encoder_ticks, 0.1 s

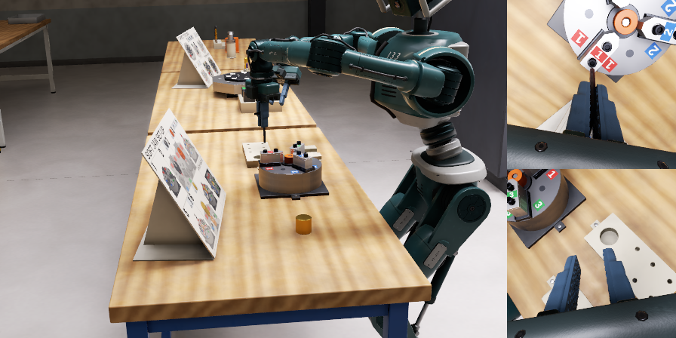R joints 103 91 -101 119 -66 60 -37, 402 -302 199, 31 55 -77, 86 -50 -1, 26. L joints 106 8 -101 78 108 -85 -84, 479 -19 202, 0 0 -100, -47 88 0, 6. Torso joints 372. Base. Camera 671 1836 692, -8 -94 -32, -100 9 -2
3224,3087,904,3405,1299,2732,1624,26,3256,2136,900,2933,3272,1078,1091,6,372,0,0,2048

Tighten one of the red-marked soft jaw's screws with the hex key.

3224,3087,904,3405,1298,2731,1624,26,3272,2139,880,2943,3290,1092,1390,0,372,0,0,2048
